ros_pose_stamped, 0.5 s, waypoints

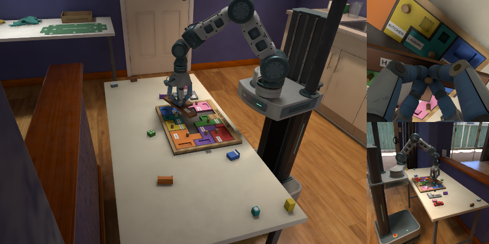R 474 -129 103, 0 0 -100, -35 -94 0, 7, tips 0 -12 157, 14 0 157, 0 14 157, -12 0 157. Base. Camera 991 852 729, -40 -73 -56, -88 47 3
pose: {position: {x: 0.4742, y: -0.1291, z: 0.1029}, orientation: {x: 0.984, y: -0.180, z: 0.000, w: 0.001}}
gripper: {position: 0.0071}
thumb: {thumb_x: 0.0000, thumb_y: -0.0123, thumb_z: 0.1567}
index: {index_x: 0.0140, index_y: 0.0000, index_z: 0.1568}
middle: {middle_x: 0.0000, middle_y: 0.0138, middle_z: 0.1573}
ring: {ring_x: -0.0123, ring_y: 0.0000, ring_z: 0.1568}
base: {forward: 0.0000, left: 0.0000, turn_left: 0.000}

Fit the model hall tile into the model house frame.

pose: {position: {x: 0.4548, y: -0.0776, z: 0.0647}, orientation: {x: 0.936, y: -0.353, z: 0.000, w: 0.001}}
gripper: {position: 0.0000}
thumb: {thumb_x: 0.0010, thumb_y: 0.0067, thumb_z: 0.1456}
index: {index_x: -0.0169, index_y: 0.0000, index_z: 0.1354}
middle: {middle_x: 0.0020, middle_y: -0.0182, middle_z: 0.1353}
ring: {ring_x: 0.0166, ring_y: 0.0000, ring_z: 0.1358}
base: {forward: 0.0002, left: 0.0000, turn_left: 0.000}
